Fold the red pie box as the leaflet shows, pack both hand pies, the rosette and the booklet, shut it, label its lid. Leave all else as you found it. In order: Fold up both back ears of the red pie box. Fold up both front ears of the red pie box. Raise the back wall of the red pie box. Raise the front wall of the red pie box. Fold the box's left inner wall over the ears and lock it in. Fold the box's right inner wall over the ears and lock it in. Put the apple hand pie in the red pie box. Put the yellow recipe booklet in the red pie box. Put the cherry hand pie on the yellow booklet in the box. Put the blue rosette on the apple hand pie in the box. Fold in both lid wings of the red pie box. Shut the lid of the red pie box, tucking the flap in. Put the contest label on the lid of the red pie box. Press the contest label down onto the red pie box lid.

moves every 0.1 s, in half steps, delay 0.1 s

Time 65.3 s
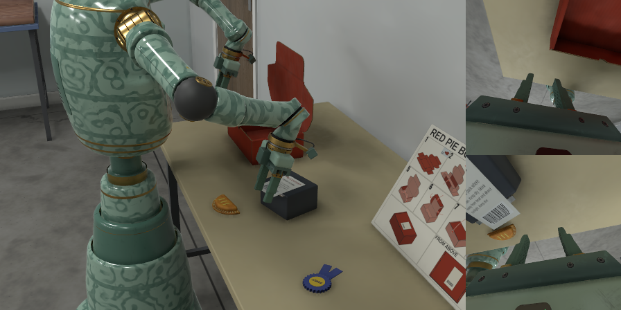C525 R509691587467594490528500404058e473611553 L480677746467594491527500404040e452592796

R498500501
hold
L497498499
hold
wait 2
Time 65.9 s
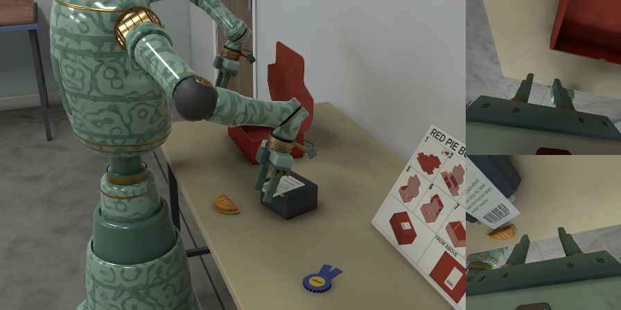C525 R508691587467594490528500404058e473611552 L480677746467594491527500404040e452592796

B500499501
B499494503
B498487506
B496481509
B495475512
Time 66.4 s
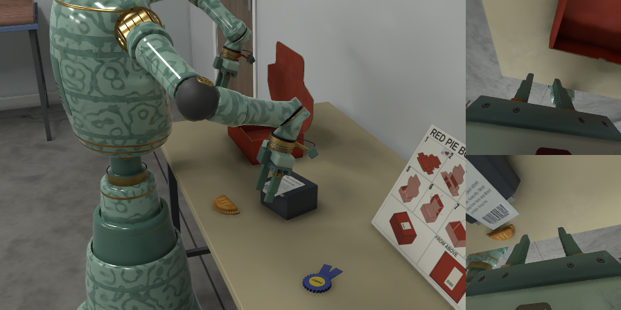C525 R510691586467594490529500404058e474611550 L479677744467594490528500404040e451592793

B495469515
B494464518
B493460520
B493456522
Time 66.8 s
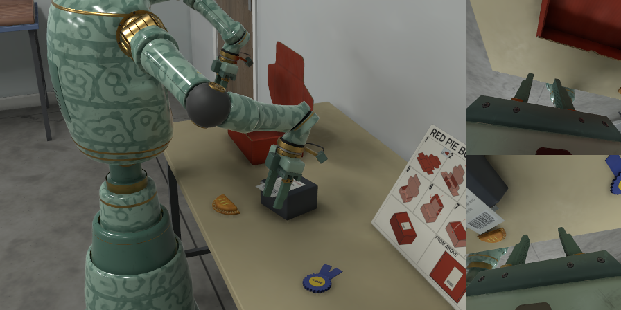C525 R515691578468594488534500406058e481611541 L478677734468594489532500405040e448592782

B493454523
B493452523
B492452523
B492452524
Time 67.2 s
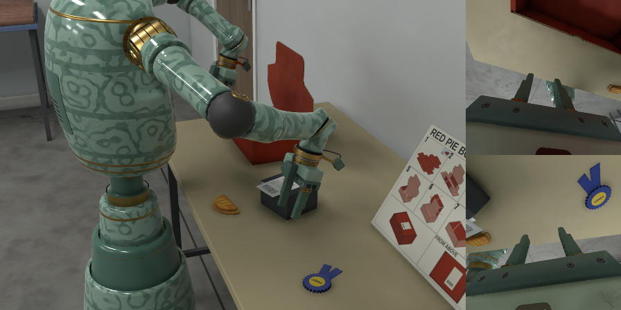C525 R524691565468594486540500408058e493611526 L477677719468594487539500408040e443592765

B492453524
B493455522
B493457520
B494461519
